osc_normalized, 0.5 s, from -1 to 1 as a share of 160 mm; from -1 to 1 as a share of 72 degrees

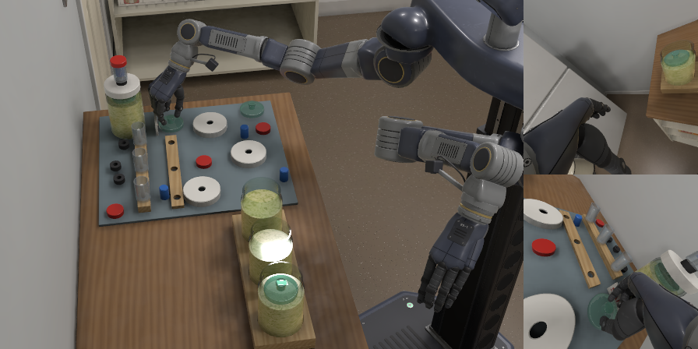R 452 -677 897, 0 0 -100, 98 22 0, 17, tips 15 24 124, 15 69 125, 7 43 74, -10 40 66, -21 39 60. L 355 237 1084, 0 0 -100, -94 -34 0, 96, tips 15 12 123, 21 -106 124, 4 -106 125, -13 -107 122, -28 -104 102. Base. Camera 1108 816 2158, -40 -62 -67, -84 54 0

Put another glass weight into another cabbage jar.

[0.006, 0.001, 0.003, 0.000, 0.000, 0.000, 0.67, -0.001, 0.010, 0.000, 0.000, -0.013, 0.000, 0.000, 0.000, 0.000, 0.000, 0.000, 0.000, 0.000, 0.000, 0.000, 0.000, 0.000, 0.000, 0.000, 0.000, 0.000, -1.00, 0.000, 0.000, 0.000, 0.000, 0.000, 0.000, 0.000, 0.000, 0.000, 0.000, 0.000, 0.000, 0.000, 0.000, 0.000, 0.000, 0.000, 0.000]
